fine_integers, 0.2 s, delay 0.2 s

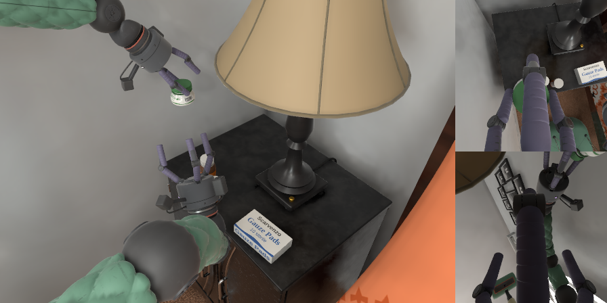R 584 128 292, 16 59 79, 22 76 -61, 102. L 693 283 319, 60 -17 -78, 19 -92 34, 58. Camera 289 -409 792, 46 59 -66, 79 -61 -1
58411,12778,29150,-6565,796,-2707,10193,69336,28255,31904,26992,4225,8728,5764

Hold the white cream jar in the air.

59809,13395,31541,-4533,843,-3329,10197,64951,25628,37945,26644,4075,8546,4844
